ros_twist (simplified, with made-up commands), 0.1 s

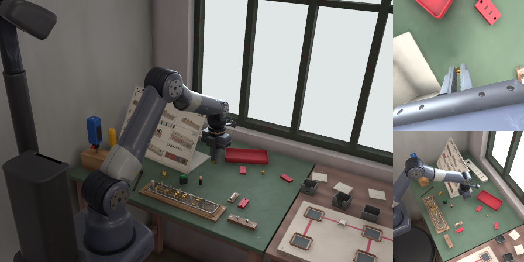R 590 -101 63, 1 0 -100, -14 -99 0, 10. Base. Camera -666 -685 882, 79 42 -45, 48 -87 3

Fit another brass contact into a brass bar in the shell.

twist: {linear: {x: -0.246, y: 0.078, z: 0.033}, angular: {x: 0.02, y: 0.01, z: 0.14}}
gripper: {position: 0.001}
cmd_vel: {linear: {x: 0.000, y: 0.000}, angular: {z: 0.00}}
